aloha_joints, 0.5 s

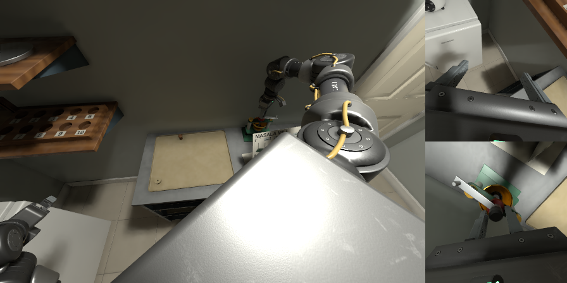R joints 77 74 -100 62 -69 7 70, 399 -705 208, -1 0 -100, -17 99 0, 36. L joints 12 1 11 135 -27 -102 29, 513 323 338, 69 21 -69, 29 -96 0, 110. Torso joints 946. Base. Head -41 54. Camera 107 -49 812, 45 -38 -81, -65 -76 0
[0.204, 0.015, 0.193, 2.359, -0.471, -1.784, 0.514, 1.00, 1.339, 1.295, -1.740, 1.086, -1.200, 0.124, 1.224, 0.33, 0.946, 0.000, 0.000, 0.000, -0.708, 0.938]

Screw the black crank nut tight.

[0.203, 0.014, 0.195, 2.360, -0.469, -1.782, 0.512, 1.00, 1.361, 1.307, -1.732, 1.102, -1.228, 0.114, 1.224, 0.29, 0.946, 0.000, 0.000, 0.000, -0.707, 0.938]
